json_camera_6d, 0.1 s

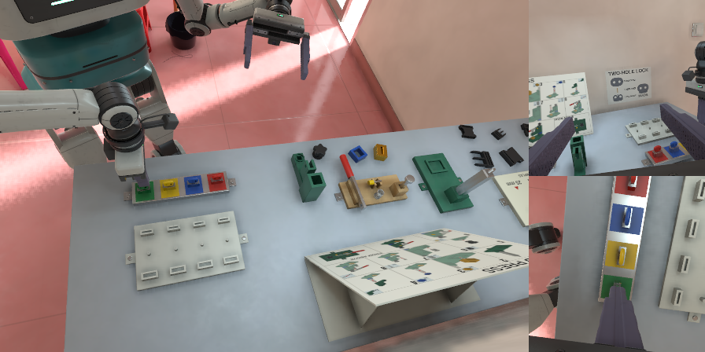R -285 11 745, -15 49 86, 22 86 -45, 0. L 29 -258 751, -4 90 -44, -97 -14 -18, 128. Base. Camera 1538, 15 -49 -86
{"right": {"position": [-0.285, 0.011, 0.745], "rotation": [0.964, -0.123, 0.236, 0.221, 0.863, -0.454], "gripper": 0.000}, "left": {"position": [0.029, -0.258, 0.751], "rotation": [0.223, -0.422, -0.879, -0.974, -0.135, -0.182], "gripper": 0.128}, "base": [0.000, 0.000, 0.000]}

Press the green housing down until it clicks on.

{"right": {"position": [-0.290, 0.013, 0.746], "rotation": [0.963, -0.121, 0.239, 0.221, 0.863, -0.454], "gripper": 0.000}, "left": {"position": [0.029, -0.258, 0.751], "rotation": [0.223, -0.421, -0.879, -0.974, -0.135, -0.182], "gripper": 0.128}, "base": [0.000, 0.000, 0.000]}
